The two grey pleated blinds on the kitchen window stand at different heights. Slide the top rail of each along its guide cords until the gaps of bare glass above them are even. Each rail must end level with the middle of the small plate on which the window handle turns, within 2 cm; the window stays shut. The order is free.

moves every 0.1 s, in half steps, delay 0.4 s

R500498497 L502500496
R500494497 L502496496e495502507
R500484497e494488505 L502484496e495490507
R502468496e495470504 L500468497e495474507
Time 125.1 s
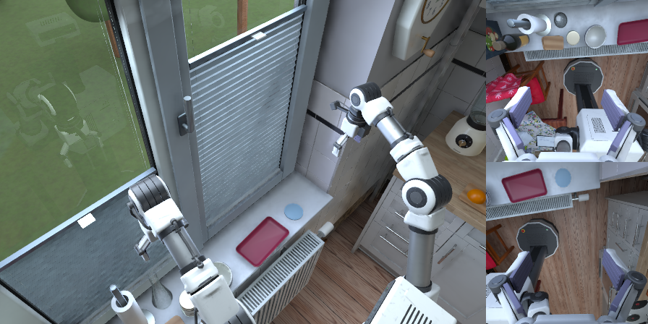C550 R589715448500600500579500561096e622686380 L453706353500600500579500561096e495688297

R500452494e494460505 L502452496e492464509
R500440494e490458506 L500442494e489466515
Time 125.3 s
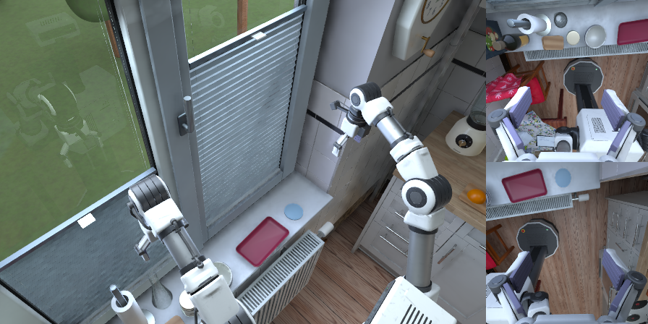C550 R589715448500600500579500561096e622686380 L453706353500600500579500561096e495688297

R499442496e489460509 L500444494e489466515
R500448497e491460508 L500450497e491466511
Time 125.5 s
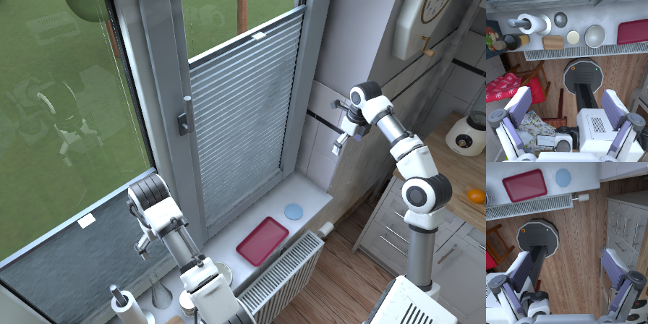C550 R589712448500600500579500561096e622683380 L453703353500600500579500561096e495685297

R500454497e494460505 L500456497e495462507
R500454497e494460505 L500456497e495462507
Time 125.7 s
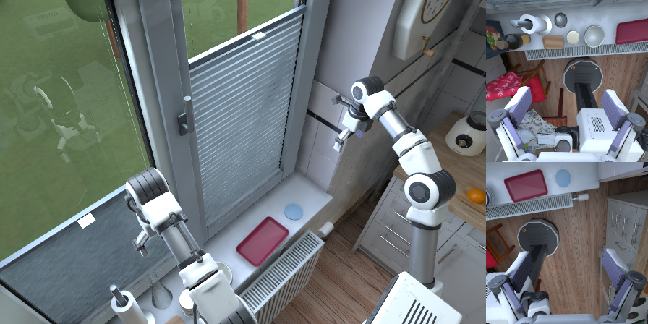C550 R589706448500600500579500561096e621678380 L453697353500600500579500561096e495681298

R502456496e495458504 L502456496e495460504
R502454496e494458505 L502454496e495460507
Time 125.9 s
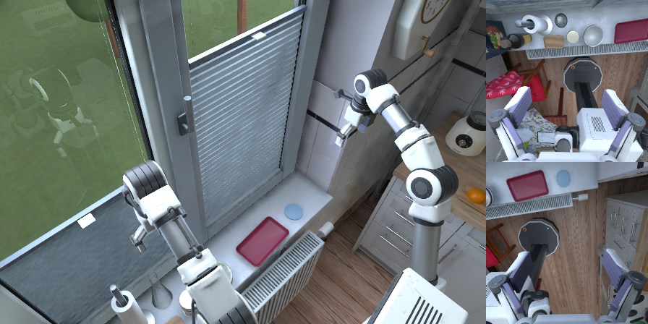C550 R589701448500600500579500561096e621674380 L453692353500600500579500561096e494677298

R502456496e497458505 L502456496e497458503
R500464497e500456503 L500466494e500452497
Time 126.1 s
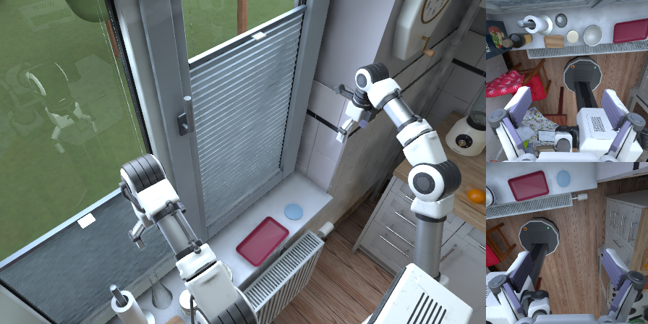C550 R589697448500600500579500561096e621669380 L453687353500600500579500561096e494672298

R500480497e500472503 L500482494e502468496
hold
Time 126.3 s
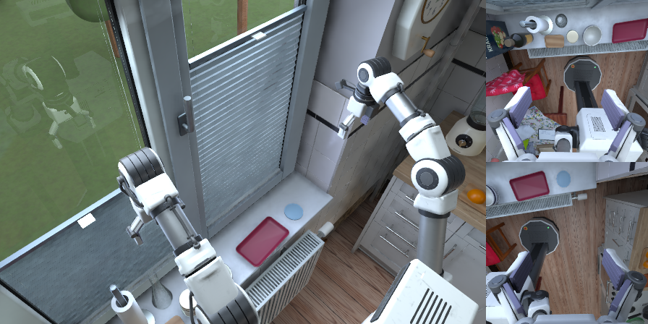C550 R589692448500600500579500561096e621665380 L453683353500600500579500561096e495667298

hold
hold
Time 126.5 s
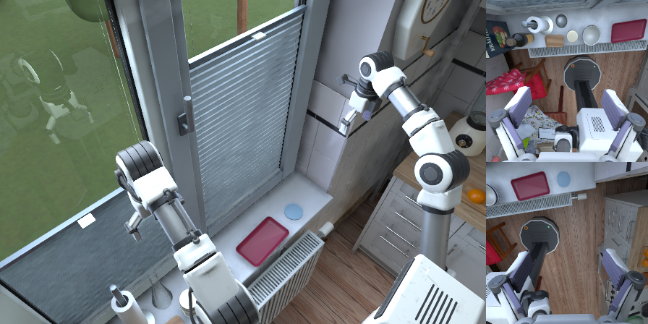C550 R589689448500600500579500561096e621662380 L453679353500600500579500561096e495665298

R499498496 L500500497
hold
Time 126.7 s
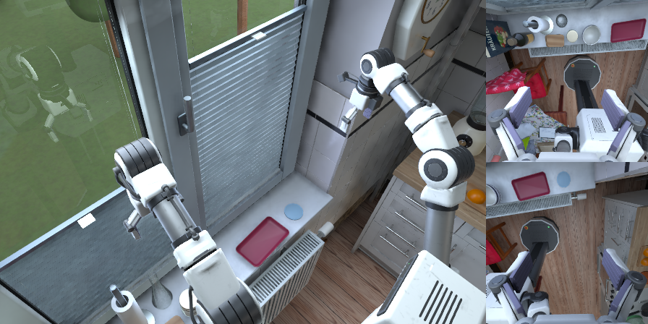C550 R590688448500600500579500561096e622658380 L453678353500600500579500561096e496660297

R498496494501502502486 L500500494500500503486
R490492495502504509500 L495504497499502508500
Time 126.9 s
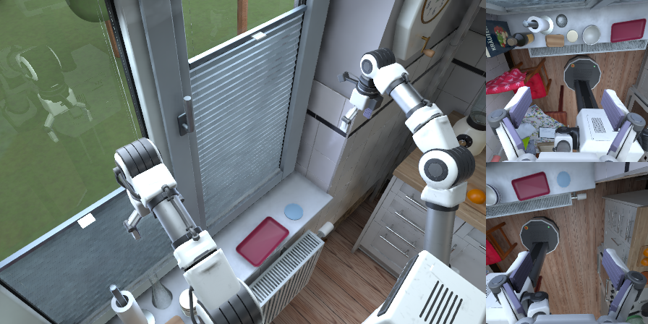C550 R589688448500600500579500561096e622658380 L453678353500600500579500561096e495660297

R480486496502508517472 L489510499496504517472
R468478496501512526500 L482514500493506525500
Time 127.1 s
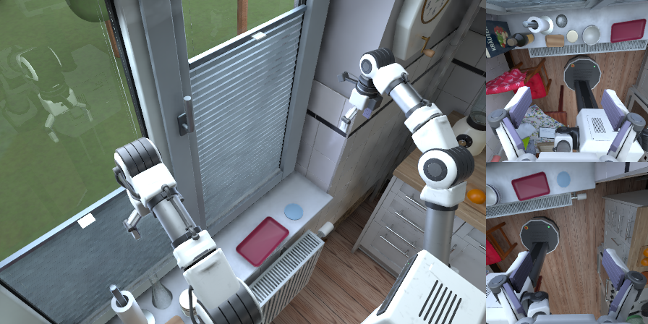C550 R589688448500600500579500561096e622658380 L453678353500600500579500561096e495660297

R460472497501516531484 L477518501491508529486
R456466498500518537500 L473518500491508532500
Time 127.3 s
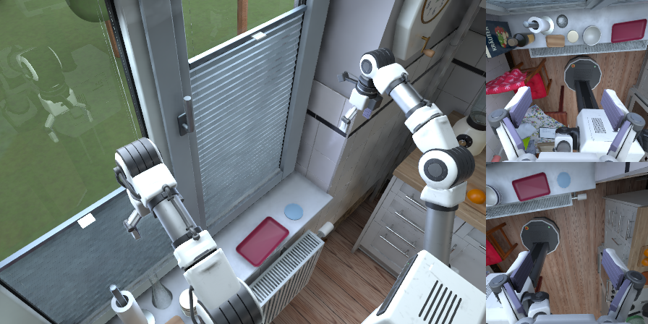C550 R588687448498600500580501560082e622658380 L452679353498600499580502561083e496660296

R455464497500518537482 L472516501491508535482
R453464498500518537500 L472514501491508535500
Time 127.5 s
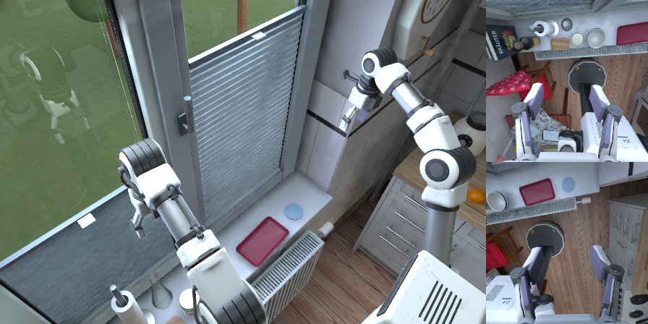C550 R585686448490600501582508557067e623658380 L450680353490599497580510559068e499659296

R452462500500518537500 L472516501489508536500
R452462502500518537500 L472516501491510535500
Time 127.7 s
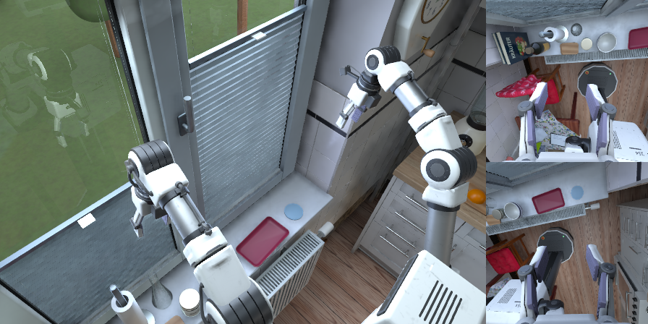C550 R581683448478598502584518552053e624658379 L448682354479598494580520556053e502658296

R450460501499518538500 L472516501491510535500
R450458501499518538500 L472514501491510535500
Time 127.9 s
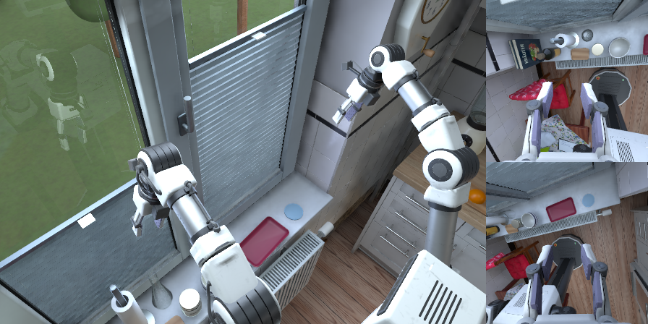C550 R578680448470595503584525548038e624658379 L446684354471595492579529554038e503657296

R450454504499520538500 L472516501491510535500
R449454505499520538500 L472516501491510535500
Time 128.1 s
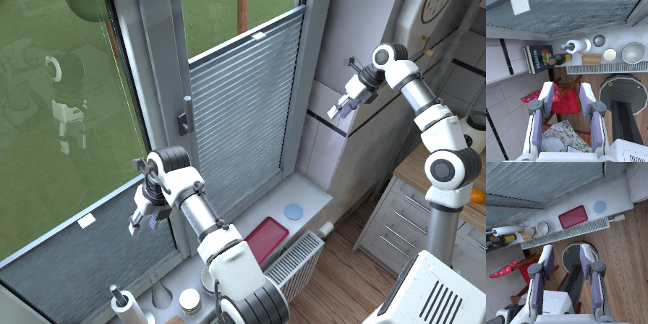C550 R572676449456590506583538541038e625657378 L442686355457590489576543549039e508656296

R450454507499518538500 L470516499491510535500
R450452507500518537500 L470514499489510533500
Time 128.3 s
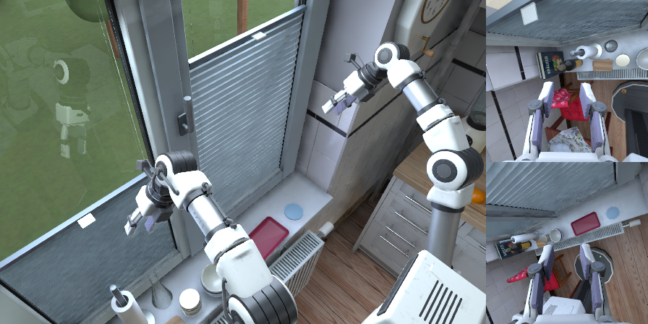C550 R567672449446584508580548536038e626657378 L439687355446583488572553545039e511655296

R450450507498518537500 L472514501489510533500
R450448507498518537500 L473512500489512533500
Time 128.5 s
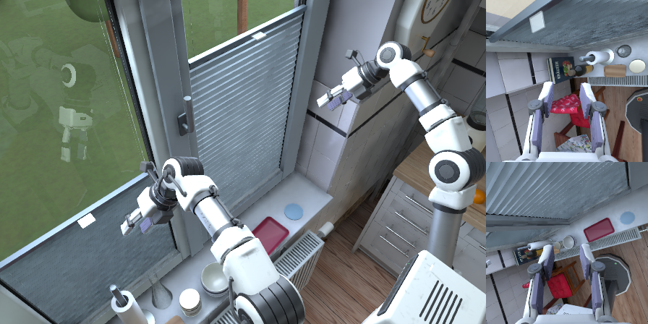C550 R562668450436576512575558530038e626656377 L436689356437576487567562541039e514655296

R451448508498518537500 L474512501489512533500
R453448507499520538500 L477512501489514533500
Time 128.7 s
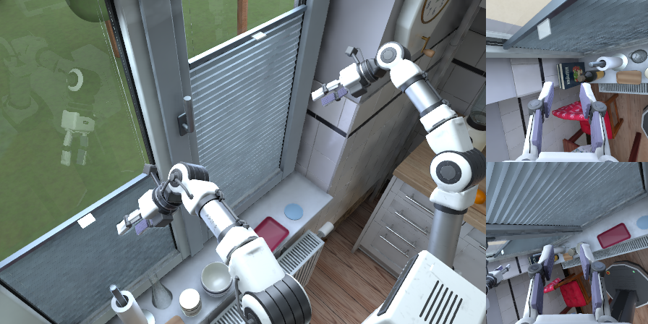C550 R557663451428568516569567526038e627656376 L433691356428568487560571536039e516654297

R451448505498520537500 L479512503489514533500
R451448505498520537500 L480510501489514530500
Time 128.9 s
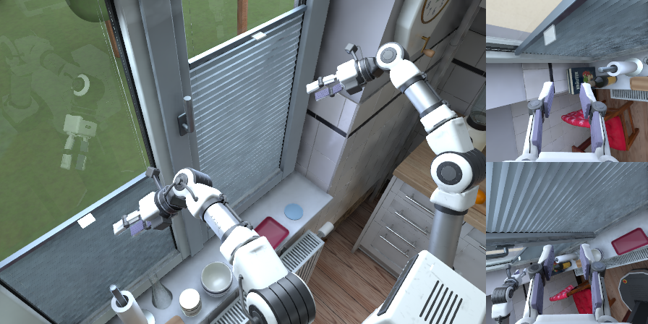C550 R552658452422559519562576520038e626655375 L431692356420559487553579531039e518655298

R451446508496518538500 L479510503489514530500
R453446510498518537500 L479510503489514530500
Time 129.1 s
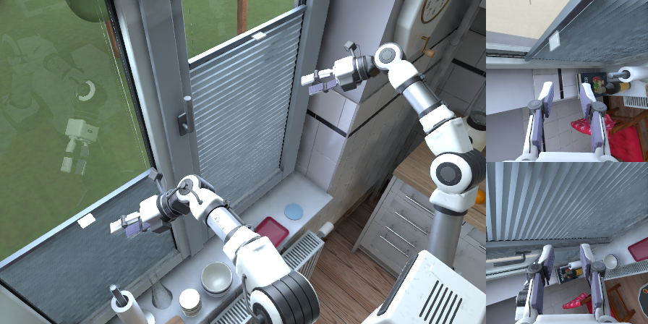C550 R547653454416549524553583516038e626654374 L428694357413549489545586525039e520655298

R453446510498520537500 L480510501488516532500
R453446507496520535500 L480510501487516530500
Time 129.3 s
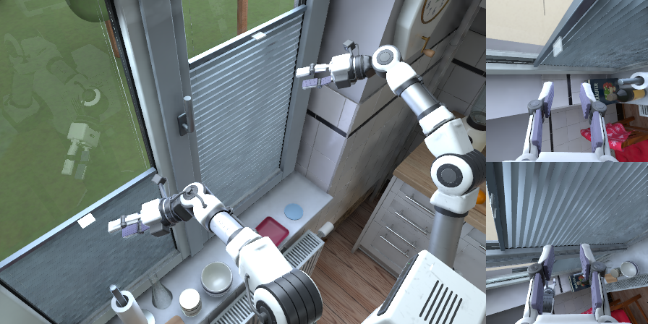C550 R544650454414542528547588513038e625654373 L427694357409541491538590521039e521655299

R456446504496520535500 L482508500488516529500
R460450503496518532500 L486506502488516526500
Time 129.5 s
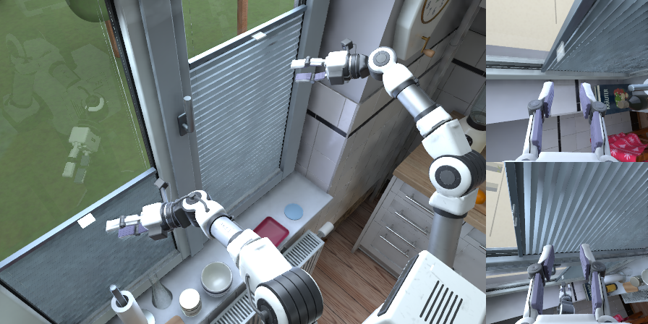C550 R538643456411529534533594508038e622653371 L424696358404528495527595515039e521656300

R466458503498516528500 L490504504490514522500
R476468503498514523500 L494504502493512517500
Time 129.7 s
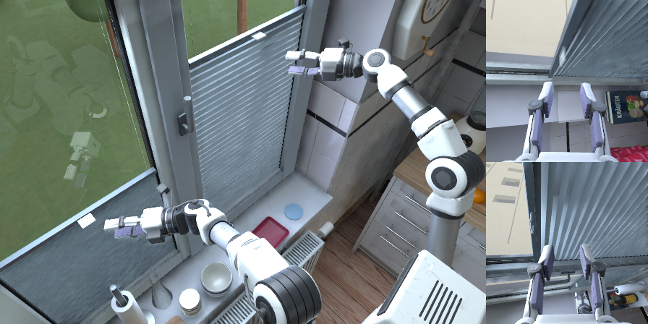C550 R533638457410519540522597504038e619653370 L422697359402518499518598509039e520656301

R484478500498510515500 L497502503496508511500
R496490498499504508500 L500500500498504507500
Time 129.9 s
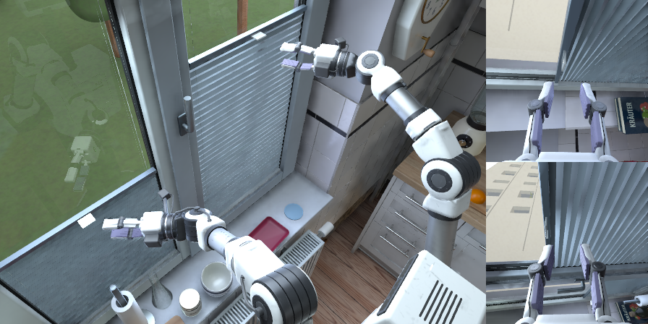C550 R529633458411509545511599502038e616653369 L420698359400509504509600504039e518657302

R500494497
hold
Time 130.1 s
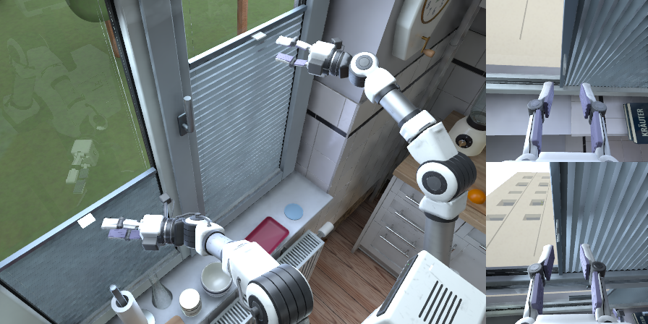C550 R526630459413503550504600500038e614652368 L419698360400503508503600501039e517657302

hold
hold
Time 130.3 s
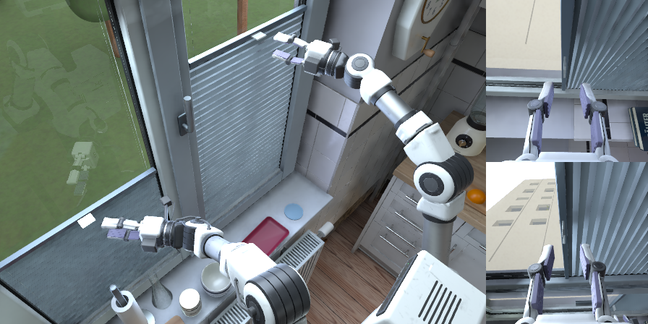C550 R525629459414501551501600500038e613652367 L419699360400501510501600500039e517657302

hold
R500498494
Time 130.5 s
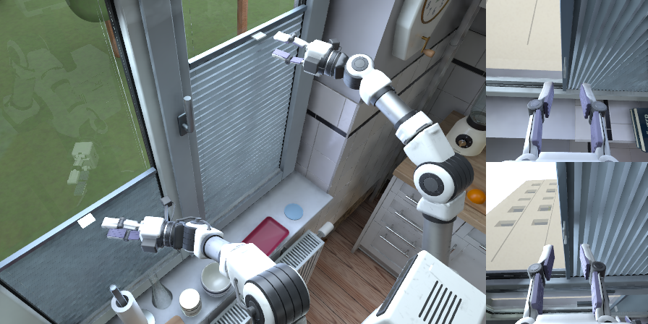C550 R525628459414500551500600500038e613652367 L419699360400500510500600500039e516657302

R501498492 L500496494
R501496492 L502496493
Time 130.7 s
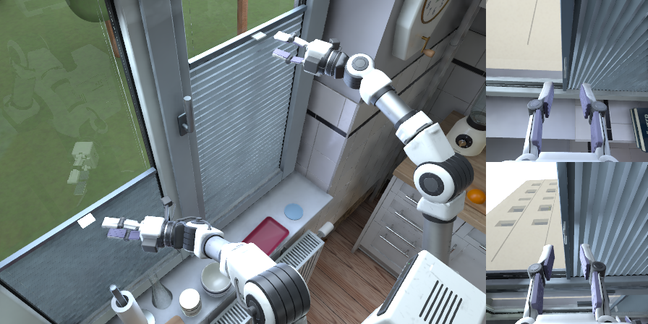C550 R525628459414500551500600500038e613652367 L419699360400500510500600500039e516657302

hold
hold
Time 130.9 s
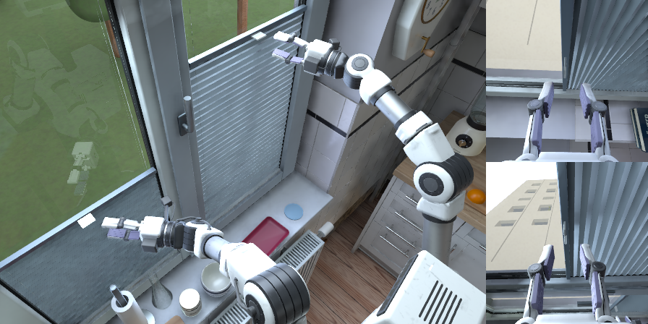C550 R525628459414500551500600500038e613652367 L419699360400500510500600500039e516657302

hold
R488500508 L483498502500502500500
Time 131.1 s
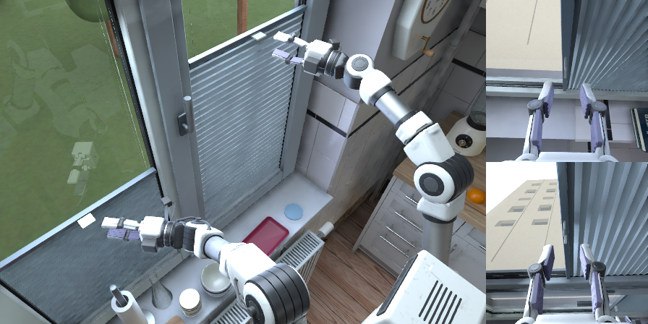C550 R525628458414500551500600500038e613652367 L419698360400500510500600500039e516657302

R475500520500502500500 L466496506
R457500530 L445496510
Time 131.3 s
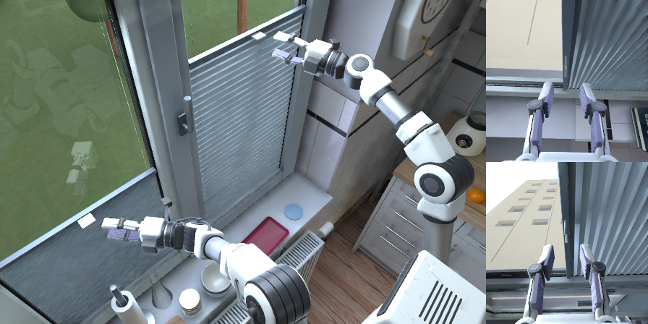C550 R525628458414500551500600500038e613652367 L419698360400500510500600500039e517657302

R450498533 L438498511
R456498528 L447498506500502500500
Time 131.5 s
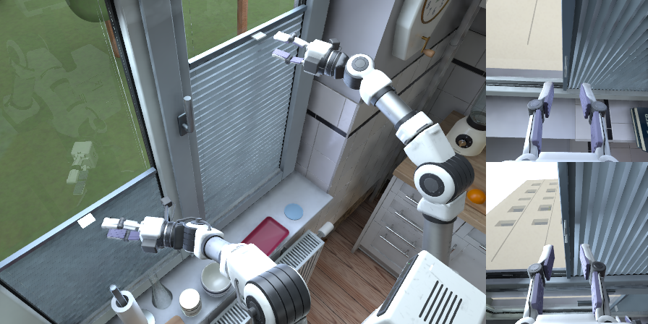C550 R525628459414500551500600500038e612653368 L419698360401500510500600500039e515657302

R470498518 L463498500
R490496504 L485496495
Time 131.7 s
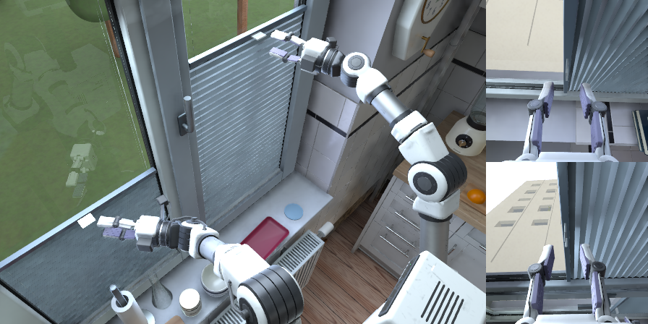C550 R521628462414500552500600500038e607655371 L414698361401500511500600500039e510658301

hold
L505496496
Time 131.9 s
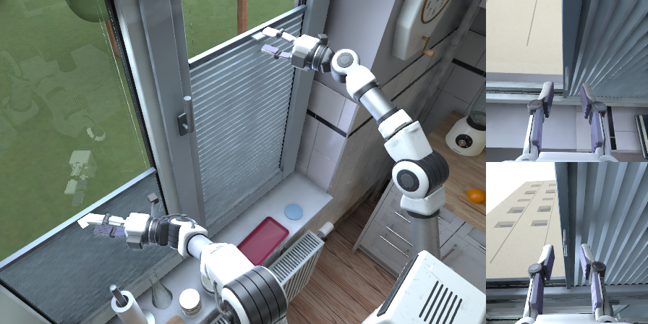C550 R516628465414501552501600500038e604658374 L409698363401500511500600500039e507659301

R505498496500500500462 L502498499500500500461
L500500500
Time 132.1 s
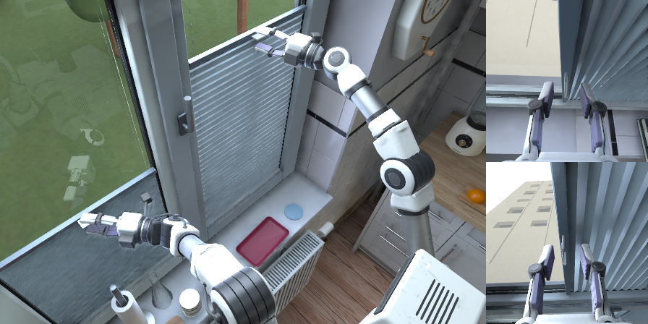C550 R513628467414500552500600500038e600661378 L405698363401500511500600500039e502660301

hold
R500500497
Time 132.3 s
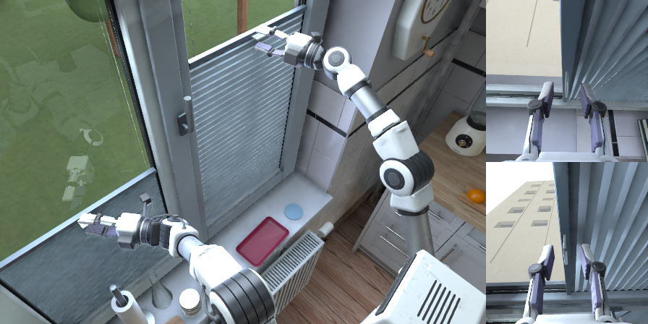C550 R514628466415500552500600500038e600661378 L405698362401500511500600500039e502660300

hold
hold
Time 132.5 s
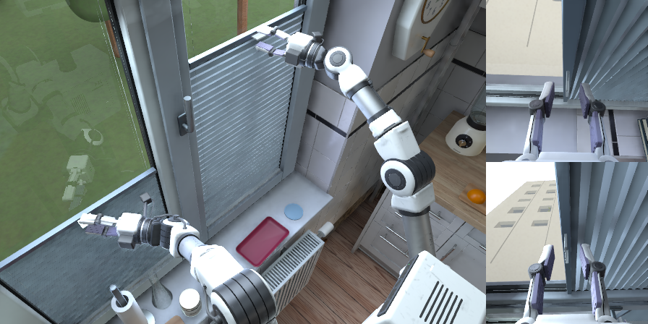C550 R514628467414500552500600500023e599662378 L405698363401500511500600500019e502660301

R502506496 L500496497
R502520496 L502480499
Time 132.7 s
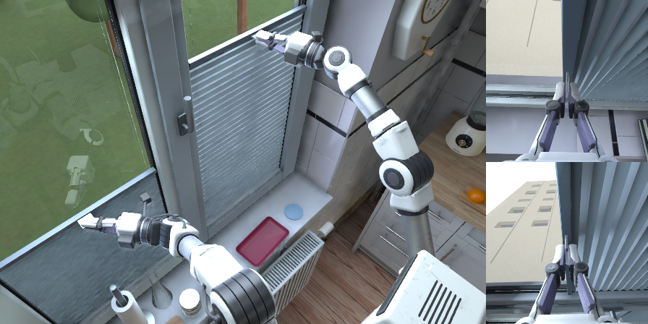C550 R514628467415500552500600500003e599662379 L405698363401500511500600500003e502660301

R502542496 L502458499
R500576497 L502424499
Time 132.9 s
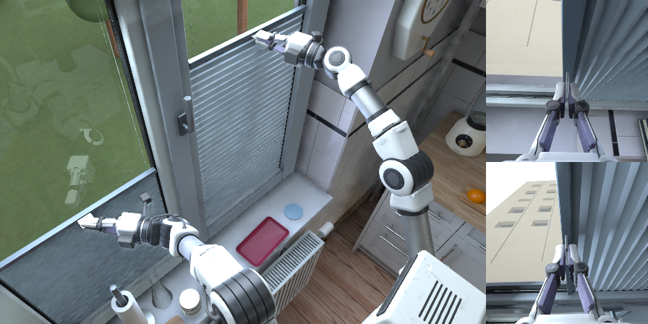C550 R514628467415500552500600500003e599662379 L405698363401500511500600500003e502660301

R500600497 L500392500
R500612497 L500378500
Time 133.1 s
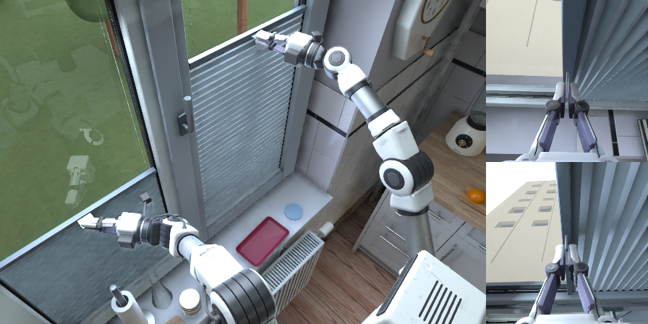C550 R514628467415499552499600501003e600661378 L405698363401501511501600500003e502660300

R500614497 L500370500
R500608497 L500378500
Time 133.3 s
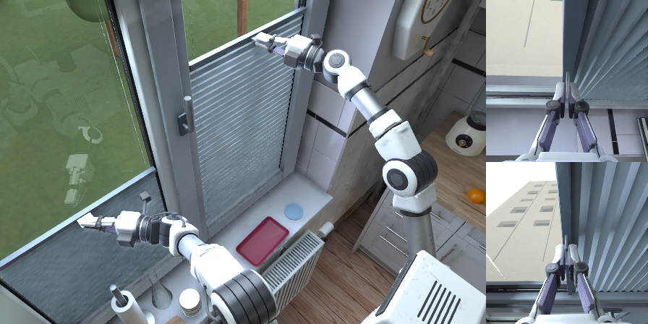C550 R514632467415498552498600501003e602659376 L405693363401503511503600499003e503659299

R500598497 L500392500
R500582497 L500414500
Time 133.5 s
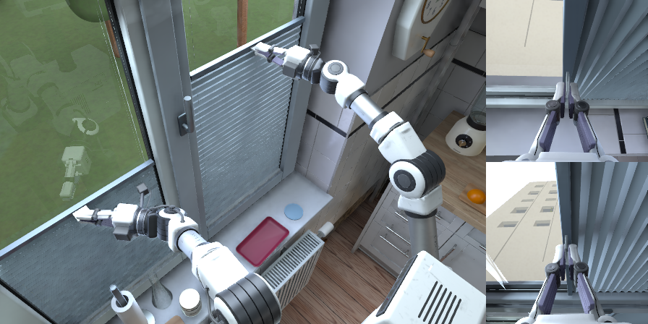C550 R514641467415497552498600502003e604658374 L405684363401503511503600499003e505657296

R499564498 L500432500
R499544498 L500454500
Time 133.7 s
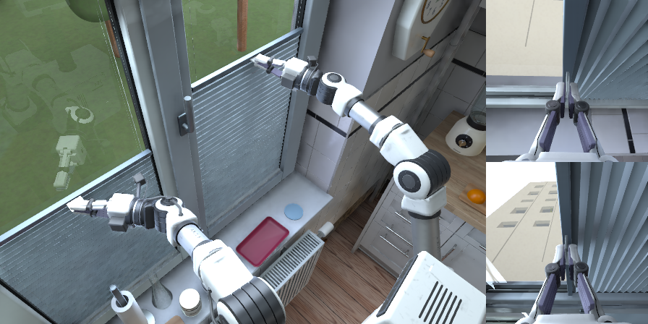C550 R514650467415497553498600501003e605657373 L405673363401503511503600499003e506656294

hold
R500524497
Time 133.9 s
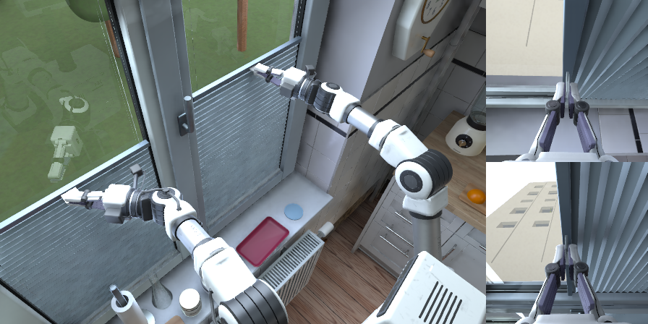C550 R514655467415498553498600501003e606657373 L405668363401503511503600499003e506655294

hold
hold
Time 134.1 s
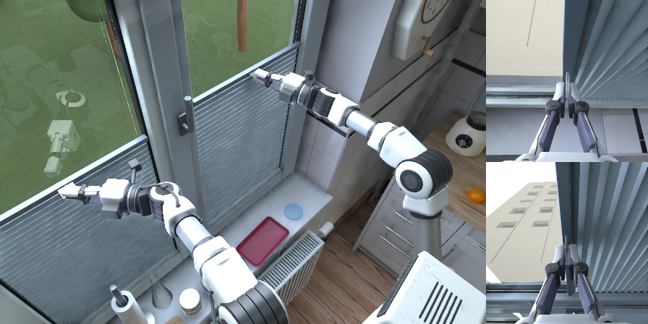C550 R514659467415498553498600501003e606657374 L405663363401503511503600499003e506655293

hold
R502500499500500500500 L502490499500500500500
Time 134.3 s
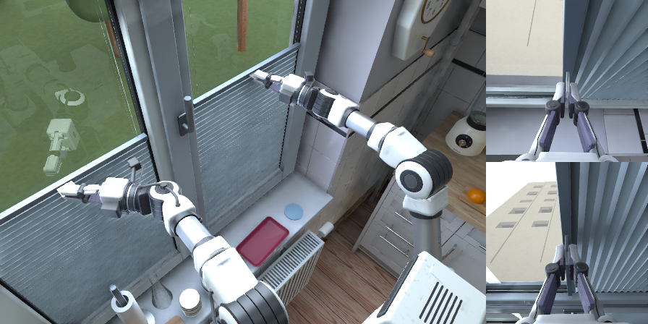C550 R514660467415498553498600501003e606657374 L405663363401503511502600500003e506655293

hold
hold
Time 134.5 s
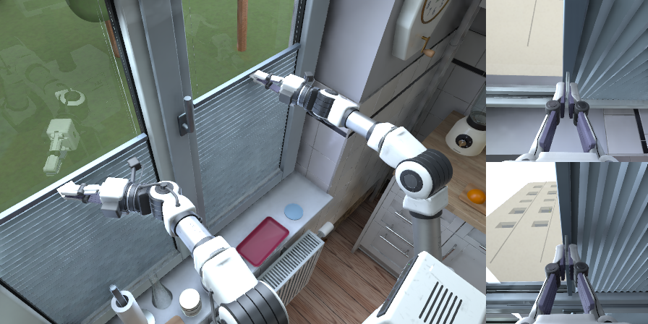C550 R514660467415498553498600501003e606657374 L405663363401502511502600500003e506655293

hold
R502500499500500500532 L502498499501500502532
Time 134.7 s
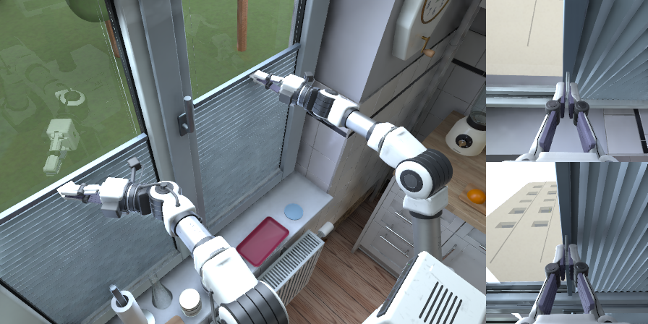C550 R514660467415498553498600501003e606657374 L405663363401503511503600500003e506655293

hold
hold
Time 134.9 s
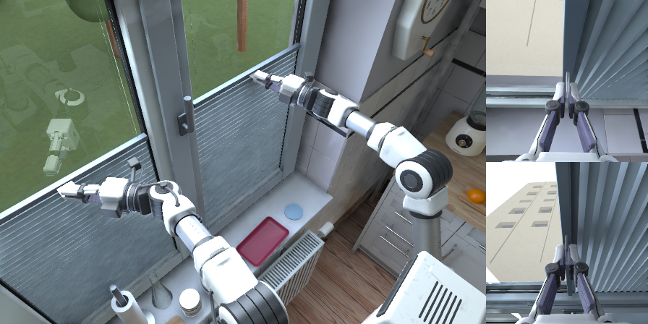C550 R514660467415498553499600501003e606657373 L405663363401503511503600499003e506655293

hold
hold
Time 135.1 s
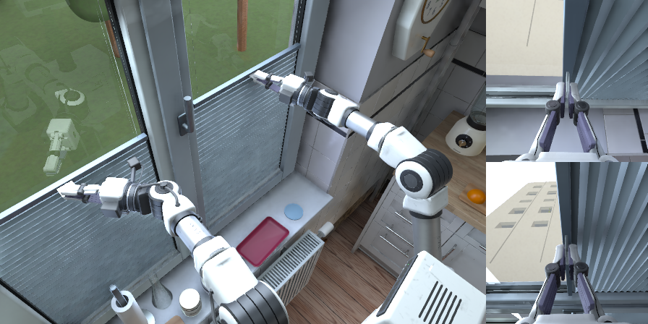C550 R514660467415498553499600501004e606657373 L405663363401503511503600500004e506655293

R503496495
R508500491500500500515 L509496495500500503515
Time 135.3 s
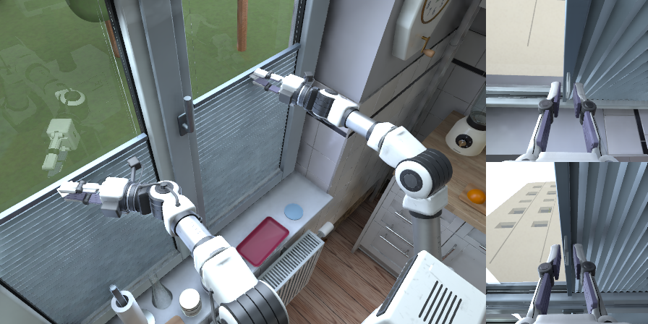C550 R514660467415498553499600501030e606657373 L405663363401502511502600500030e506655293

R518510484499498496500 L522492494501502504500
R536514474499498496525 L543488492501502504529
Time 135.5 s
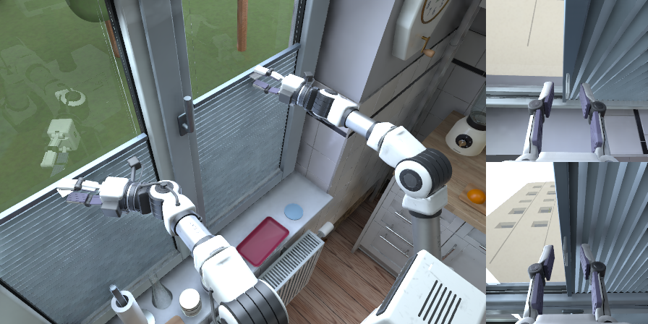C550 R514660467415498553499600501038e606657373 L405663363401502511502600500038e506655293

R558508460 L566488482
R570500449500500500518 L581492472500498500514
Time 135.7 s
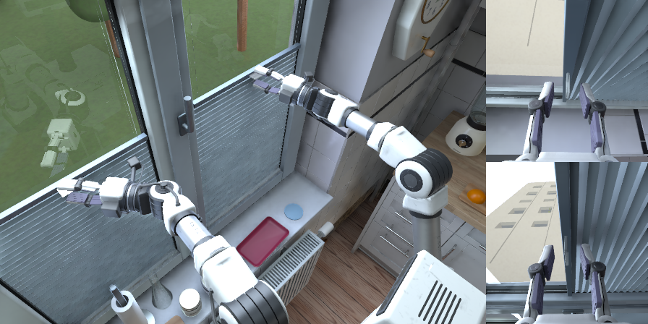C550 R514660467415498553499600501042e606657373 L405663363401502511502600500038e507655293

R569496448 L580496464
R554498453500498500518 L563498466500498500518
